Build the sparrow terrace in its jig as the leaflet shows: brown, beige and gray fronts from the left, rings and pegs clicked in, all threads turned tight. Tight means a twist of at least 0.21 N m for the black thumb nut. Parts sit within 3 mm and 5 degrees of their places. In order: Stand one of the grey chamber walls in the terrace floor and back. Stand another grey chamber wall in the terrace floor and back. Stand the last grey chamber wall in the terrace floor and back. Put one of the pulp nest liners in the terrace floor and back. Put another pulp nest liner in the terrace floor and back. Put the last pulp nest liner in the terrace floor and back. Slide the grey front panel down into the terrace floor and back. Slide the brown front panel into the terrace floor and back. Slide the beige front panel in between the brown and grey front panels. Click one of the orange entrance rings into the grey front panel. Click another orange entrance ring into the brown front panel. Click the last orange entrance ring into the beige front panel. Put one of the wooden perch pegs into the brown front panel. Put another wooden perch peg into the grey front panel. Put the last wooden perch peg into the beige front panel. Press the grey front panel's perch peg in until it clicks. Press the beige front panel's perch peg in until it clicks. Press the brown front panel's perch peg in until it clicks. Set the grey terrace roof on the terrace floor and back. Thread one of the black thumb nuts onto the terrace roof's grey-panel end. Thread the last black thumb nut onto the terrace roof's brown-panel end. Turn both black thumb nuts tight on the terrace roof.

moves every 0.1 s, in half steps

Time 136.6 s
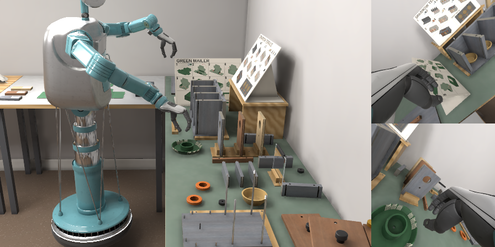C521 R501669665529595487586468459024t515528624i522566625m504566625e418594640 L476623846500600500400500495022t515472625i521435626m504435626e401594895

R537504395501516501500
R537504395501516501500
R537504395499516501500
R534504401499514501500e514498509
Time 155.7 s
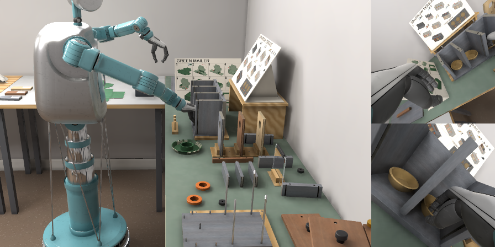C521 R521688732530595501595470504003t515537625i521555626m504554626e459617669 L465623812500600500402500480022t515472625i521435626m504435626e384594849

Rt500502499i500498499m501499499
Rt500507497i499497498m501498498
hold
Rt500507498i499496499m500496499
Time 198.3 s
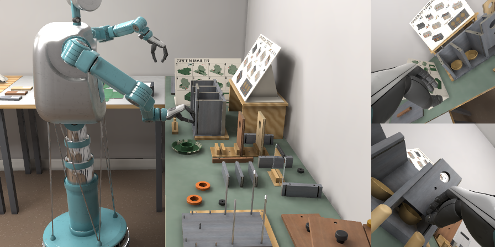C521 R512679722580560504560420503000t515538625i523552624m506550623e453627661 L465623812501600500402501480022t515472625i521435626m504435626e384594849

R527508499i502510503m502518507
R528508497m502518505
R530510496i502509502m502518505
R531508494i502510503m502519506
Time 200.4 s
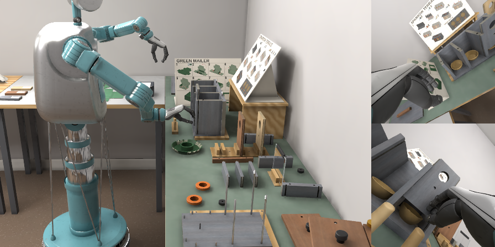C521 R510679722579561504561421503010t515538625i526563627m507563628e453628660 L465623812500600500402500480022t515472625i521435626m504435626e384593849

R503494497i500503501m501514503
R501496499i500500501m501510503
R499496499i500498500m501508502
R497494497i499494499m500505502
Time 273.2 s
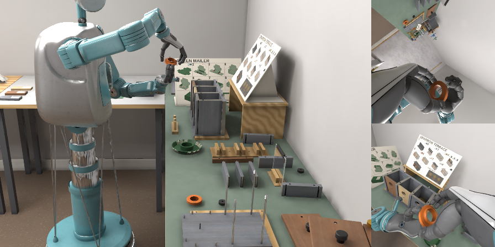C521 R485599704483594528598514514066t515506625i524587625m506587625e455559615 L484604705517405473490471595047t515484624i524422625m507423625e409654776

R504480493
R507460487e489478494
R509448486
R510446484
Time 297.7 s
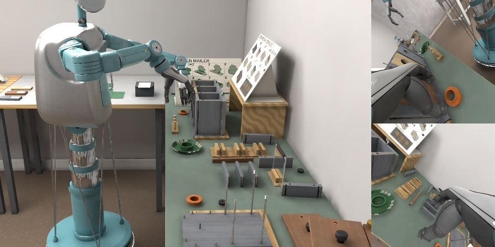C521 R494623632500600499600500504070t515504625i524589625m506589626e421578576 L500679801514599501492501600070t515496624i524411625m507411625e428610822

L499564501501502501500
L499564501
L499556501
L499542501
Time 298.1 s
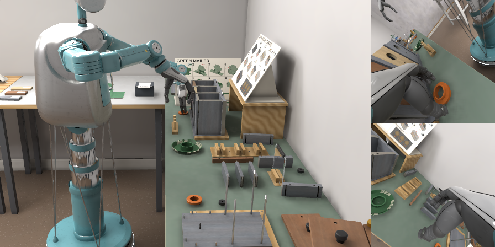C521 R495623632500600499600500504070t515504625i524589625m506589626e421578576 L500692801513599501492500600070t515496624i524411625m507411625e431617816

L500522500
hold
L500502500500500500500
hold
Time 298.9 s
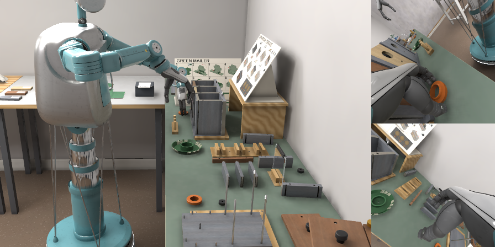C521 R494623632500600499600500504070t515504625i524589625m506589626e421578576 L500695801514599500493501600061t515491624i524414625m507415625e432618814

Lt500495500i500506500m500505500
Lt500495500i500506500m500505500
Li500506500m500505500
Lt500496500i500506500m500505500
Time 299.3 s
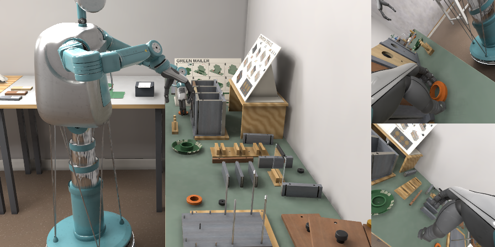C521 R494623632500600499600500504070t515504625i524589625m506589626e421578576 L500695801514599500492501600053t515487624i524418625m506420625e432618814

Lt500501500m500499500
Li500505500m500499500
Lt500499500i500500501m500501500
Lt501491499i499503500m500505499
Lt501484498i499506499m500508498
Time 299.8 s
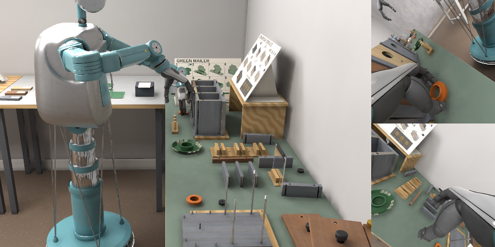C521 R494623632500600499600500504070t515504625i524589625m506589626e421578576 L499695801514599500492501600050t515486624i524420625m506421625e432618814

Lt501481497i499509499m500509498
hold
L500496500t501482497i499510499m500510498
L500482500
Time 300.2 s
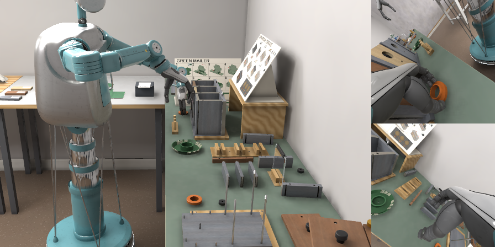C521 R495623632500600499600500504070t515504625i524589625m506589626e421578576 L499694801513599501492500600048t515485624i524421625m507422625e432618815

L497470500i499510499e487478524
L489462500
L482460499
L479460499
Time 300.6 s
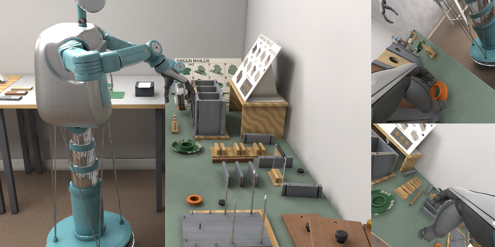C521 R494623632500600499600500504070t515504625i524589625m506589626e421578576 L497686801514599501492500600048t515485624i524422625m507423625e428613821

L480462500
L480466500
L486476500
L492488500
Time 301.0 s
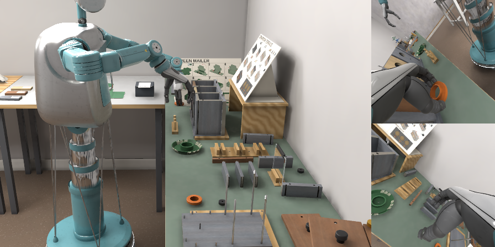C521 R494623632500600499600500504070t515504625i524589625m506589626e421578576 L494681801514599501492500600048t515485624i524422625m507423625e422610826

hold
L500500500
hold
R500500503 L500496500
R503500508500492489500 L500474500
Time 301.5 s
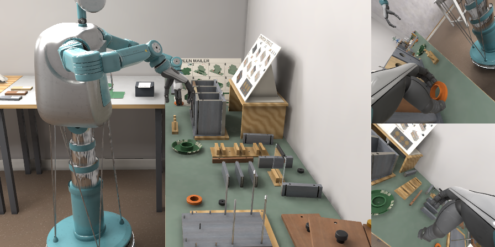C521 R495623633501600499600499505070t515504625i524589625m506589626e421578577 L493679801514599501492500600048t515485624i524422625m507423625e422609827

R507500516500484475500 L501448496499500501500
R510500521499478462500 L504428473493500504500
R511502525497472455500 L506422449486500508500
R514504528499470451500 L509426432480500511500e520482494
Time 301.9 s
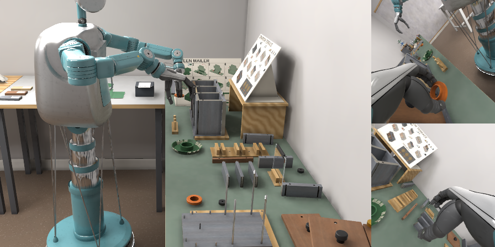C521 R498623637529596501593472522070t515504625i524589625m506589626e416581574 L494665793510599494492507599048t515485624i524422625m507423625e422605828

R516504530499470451500 L509432424477502511500e525486489
R514502528497470449500 L510434419476502513500
R514502528497468449500 L510436419477502514500t500481497
R514504525499470453500 L509440424479500513500
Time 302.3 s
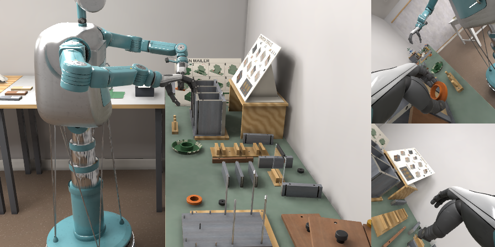C521 R502623644560579509570442541070t515504625i524589625m506589626e412585573 L496651776500598478492522597048t515485624i524422625m507423625e428603825

R514504523499472456500 L509444429480500511500
R513504521497474458500 L509446435482500510500
R510506521497476460500 L507450436482502510500
R510506521497476460500 L507452436482502510500
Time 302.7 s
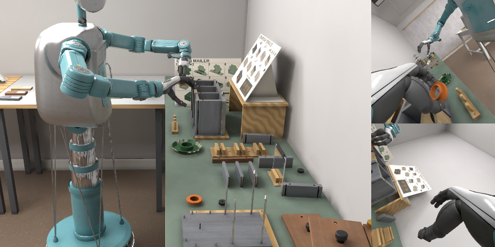C521 R505624649578560521543426552070t515504625i524589625m506589626e412590573 L497640761493593465491534594048t514485624i524422625m507423625e433603821

R504508521499476459500 L507452436482500510500e524498479
R499510521499476459500 L507452434480500511500e525496477
R491512523499474456500 L509458426477500511500e530502470
R483516525499470453500 L510464414476500513500e534510460
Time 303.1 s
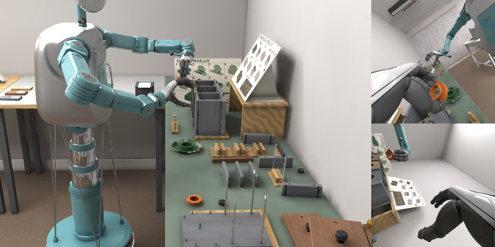C521 R505625653587534535509419558070t515504625i524589625m506589626e416596575 L498630746485586452487547588048t514485624i524422625m507423625e439603815

R477522525497468452500 L511474404473502516500e533520451
R475524525496468450500 L511486398470502516500e533530442
R476524527497468449500 L511496398470500516500e528536438
R476524527497468449500 L511500398470500516500
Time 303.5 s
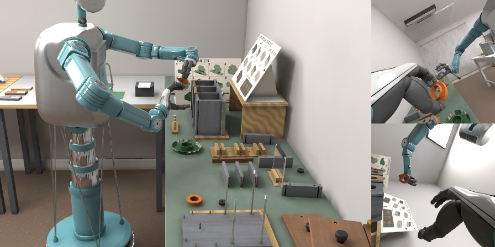C521 R500629660584504555466425556070t515504625i524589625m506589626e423603580 L500626724475572436482562576048t514485624i524422625m507423625e446609804

R476524527496468450500 L511504395472500517500
R477522525496470450500 L511504395472500517500e519546408
R479522524499470451500 L510504397472500514500e516546400
R479520524499470453500 L510506400472500514500e511534395
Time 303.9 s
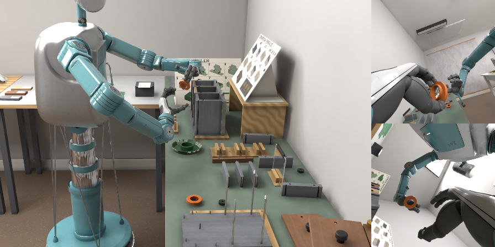C521 R494633665566477572430445546070t515504625i524589625m506589626e433611589 L502626702467554423474574562048t514485624i524422625m507423625e450617785

R483518523499474459500e548518548 L509504412476500513500e510518405
R489514517497480466500e541508541 L507502431482500510500e509504424
R493508510499486479500 L504502456487500507500e506500452
R497502506500494492500 L501500482t502481497m499508499e503498477
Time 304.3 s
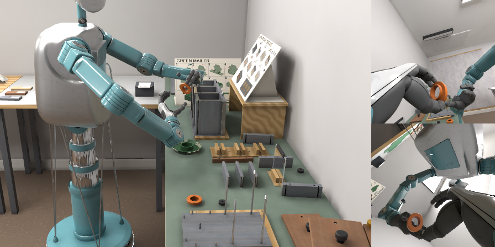C521 R491635669549466580415461536070t515504625i524589625m506589626e441613597 L503627689463541417469579553048t514485624i524422625m507423625e452619768

Le501500496
L500500500
hold
R503498503
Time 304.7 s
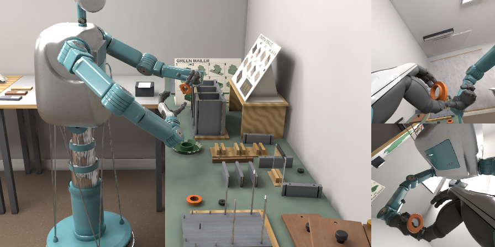C521 R492635669550466580415461536070t515504625i524589625m506589626e441614598 L503627688463542417469579553048t515485624i524422625m506422625e452619767

R513490518497502500500e516488507
R524482538e524482516
R531478548497504503500e525486520
R531480548497504503500
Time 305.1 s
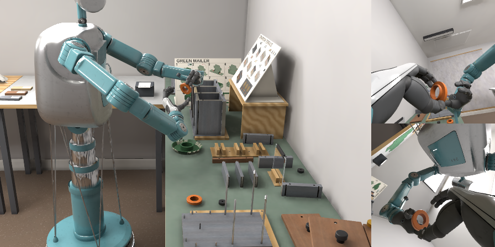C521 R497631677551468580416461539070t515504625i524589625m506589626e445611601 L504627689464542417469579553048t515485624i524422625m506422625e452620768

R523484537
R517488528
R516492521
R513492518
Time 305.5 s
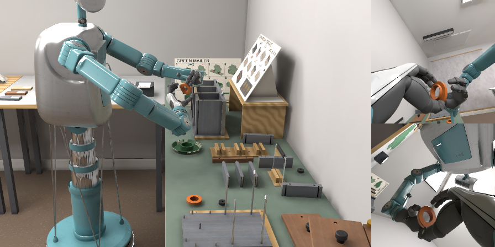C521 R500629683552468579416461539070t515504625i524589625m506589626e448610604 L503627689464542417469579553048t515485624i524422625m506422625e452619768

R506494511
R501498504
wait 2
Rt500504500i500495500m500495500
hold
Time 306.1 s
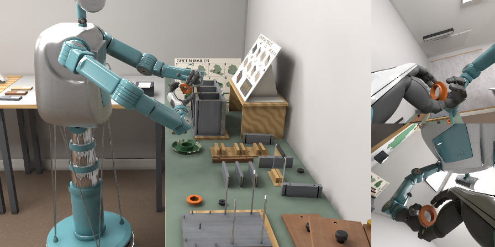C521 R501629684552468579416461539069t515505625i524588625m506588626e448610605 L503627689464542417469579553048t515485624i524422625m506422625e452619768

Ri500495500m500495500
Rt500503500i500495500m500495500
Rt500503500i500495500m500495500
Rt500503500i500495500m500495500
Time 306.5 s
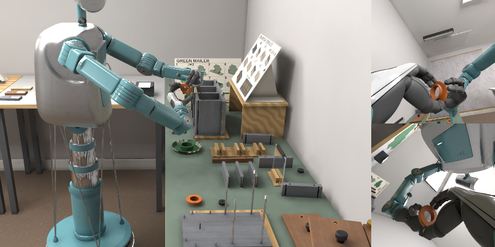C521 R501629684552468579416461539057t515509625i524581625m506582626e448610605 L503627689464542417469579553048t515485624i524422625m506422625e452619768

Rt500504500i500495500m500495500
Rt500504500i500501500m500494500
Rt500504500i500501500m500500499
Rt500499500
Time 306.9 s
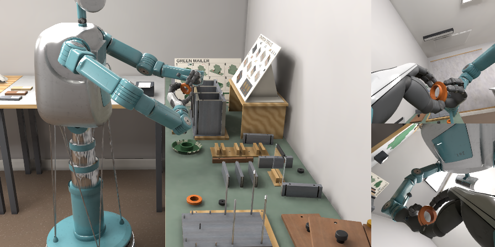C521 R501629684552468579416461539052t515513625i524580625m506579626e448610605 L503627689464542417469579553048t514485624i524422625m506422625e452619768

Rt500509499i500494499m500493498
Rt501520497i499488499m500487498
Rt502529494i499484498m500484496
hold
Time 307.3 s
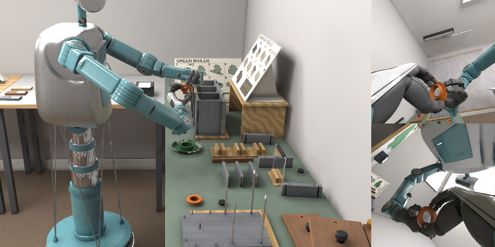C521 R501629684552468580416461539040t516520624i524575625m506575625e448610605 L504627689464542417469579553048t514485624i524422625m505422625e452619768

Rt502526493i499484497m499484496
hold
Ri498485497
Rt502527492i498486497m500485496
hold
Rt502521495i499490498m500489497
Rt500507499i500496499m500496499
Rt500499500i500501500m499500500
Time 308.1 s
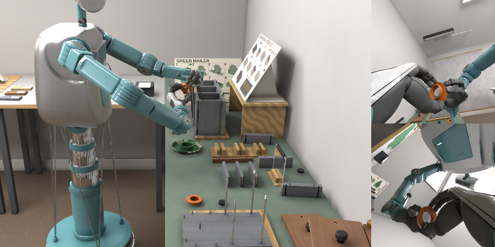C521 R501629684552468580416461539041t515519624i524575625m506574625e448610605 L504627689464542417469579553047t513484624i524422625m505422625e452619768

Rt500498500i500501500m500501500
Rt500497500i500502500m500502500
Rt500497500i500502500m500502500
Rt500492500i500505500m500505500
Rt500486500i499512500m500512500
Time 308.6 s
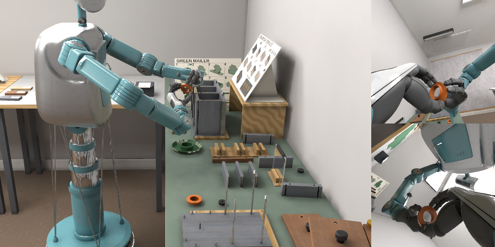C521 R501629683552468579417461539050t515514624i524579625m506579625e448610605 L504627689464542417469579553047t514484624i524422625m505422625e452619768

Rt500482500i499514500m500516500
Rt500489500i499508500m501509500 Lt503483497i499508499m501513497
Rt500497500i500502500m501502500
Rt500503500
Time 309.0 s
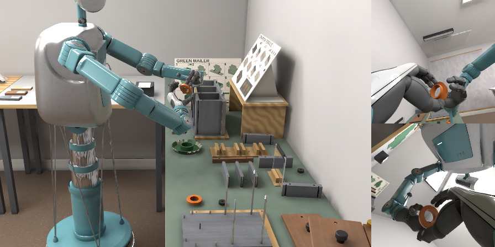C521 R501629684552468579417461539074t515501624i524590625m506591625e448610605 L503627689463542417469579553043t516482624i524425625m506423626e452619768

Lt501482497i499508499m500511497
hold
hold
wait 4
R500498500
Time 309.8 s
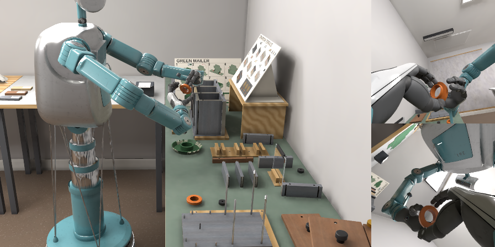C521 R501629684552468579416461539071t515504624i524589625m507589625e448610605 L503627689464542417469579553043t516482624i524425626m506423626e452619768

hold
hold
hold
R501502499501498499500
R503504500503496497500
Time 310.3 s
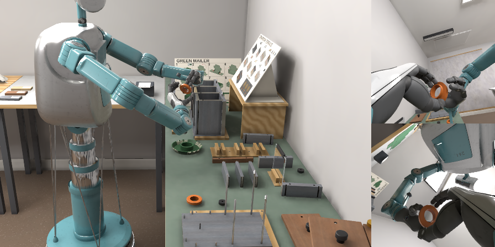C521 R501629683551468580416462538071t515504624i524589625m507589625e449610605 L503627689464542417469579553043t516482624i524425626m506423626e452619768

R503504500503494494500e514502523
R503502500504494493500
R503502500506494494500
R503504500504494496500
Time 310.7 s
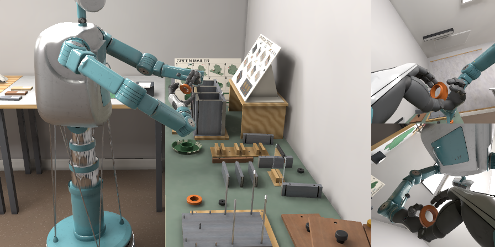C521 R501629684546463581413464533071t515504624i524589625m507589625e451611610 L503627689464542417469579553043t516482624i524425626m506423626e452619767

R503502500503494494500
R503502500504494493500
R503502500506494494500
R503502500504494496500
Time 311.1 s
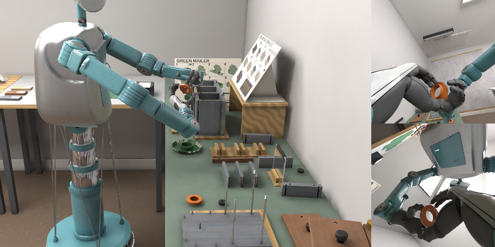C521 R502629683540459582410467528071t515504624i524589625m507589625e453614615 L503627689464542417469579553043t516482624i524425626m506423626e452619767

R506502500504494496500
R506502500504494496500
hold
R500500500501500499500
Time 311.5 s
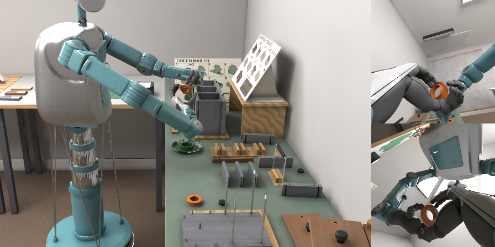C521 R503630684537456582408469524071t515504624i524589625m507589625e454616620 L503627689464542417469579553043t516482624i524425626m506423626e452619767

hold
hold
hold
R499498499t500505500i500495500m500495500
R494496497
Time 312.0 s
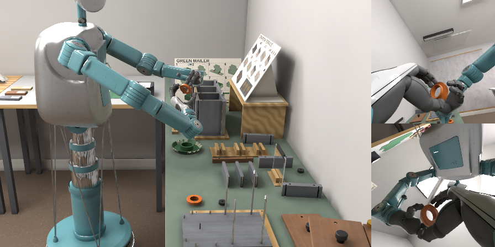C521 R502629683537456582408469525069t515505624i524588625m507589625e454616620 L503627689464542417469579553043t516482624i524425626m506423626e452619767

Ri500495500m500495500
R499498499t500504500i500495500m500495500
Rt500504500i500495500m500495500
Rt500504500i500495500m500495500
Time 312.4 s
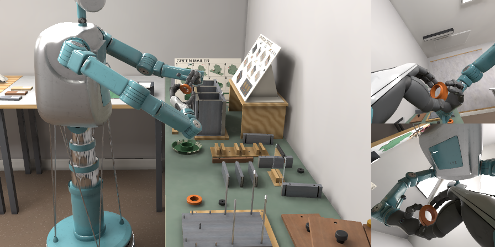C521 R502629683537456582408469525056t515510624i524582625m507582625e454615619 L503627689464542417469579553043t516482624i524425626m506423626e452619767

Rt500504500i500495500m500495500
Rt500504500i500501500m499500500
Rt500504500i500501500m500501500
Rt500509499i499495499m500495499
Rt501519497i499487498m500488497
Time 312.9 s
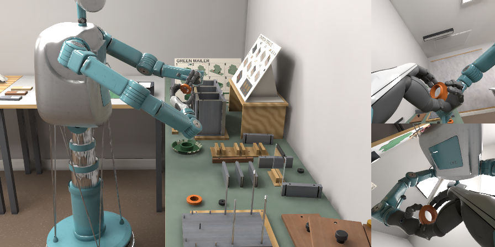C521 R502629683537456582408469525050t515515624i524580625m507580625e454615619 L503627688464542417469579553043t516482624i524425626m506423626e452619767

Rt502527494i499483498m499483496
Rm499485496
Rt502528493i498484497m500484496
Ri498484497
Lt501484497i499507499m500510497
Lt500493499i500501499m501504498
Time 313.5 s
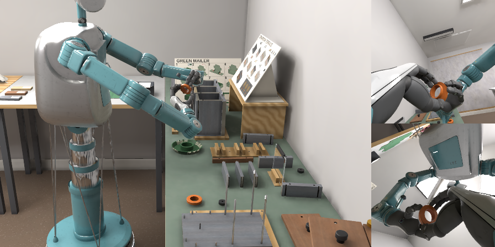C521 R502629683537456582408469525048t515515624i524578625m507578625e454615619 L503627689464542417469579553043t516482624i524425626m506423626e452619767

L500498500t500503500i500495500m501498499
Lt499506500i500493500m501495499
Lt500507500
Lt500505500
